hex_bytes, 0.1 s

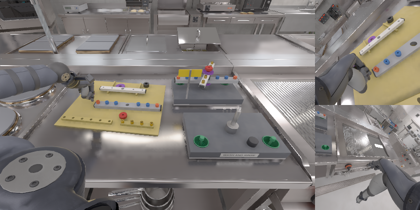R 516 150 3, 0 100 0, 66 0 75, 96, tips 15 -12 123, 21 106 124, 4 106 125, -13 107 122, -28 104 102. L -318 450 589, 0 100 0, -15 0 -99, 0, tips 21 -44 80, 17 -48 124, 6 -44 75, -10 -40 66, -23 -38 59. Base. Head 41 39. Camera 500, 0 64 77, 100 0 0

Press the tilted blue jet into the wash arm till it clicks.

80080080080080080000080080080080080080080080080080080080080080080084D7F97BC800800800FFF800800800800800800800800800800800800800800800800800800800800
